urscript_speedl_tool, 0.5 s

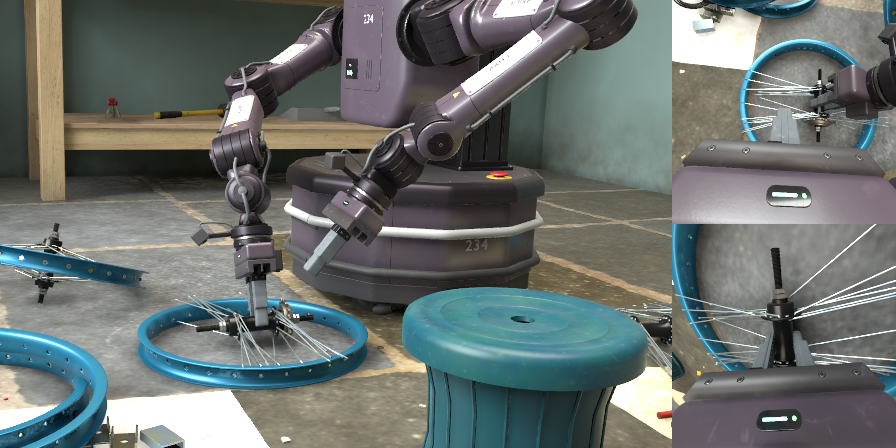R -110 414 1344, 14 94 -31, -28 34 90, 26. L -22 304 1269, -59 79 -18, -35 -5 94, 0. Camera 456, 1 18 98, 100 -4 0

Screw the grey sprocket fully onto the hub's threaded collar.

speedl(in_tool([-0.002, 0.000, -0.007, 0.01, -0.09, 0.01]), a=5) # right
rq_move(201) # right
speedl(in_tool([0.000, 0.000, 0.000, 0.00, 0.00, 0.00]), a=5) # left
rq_move(255) # left
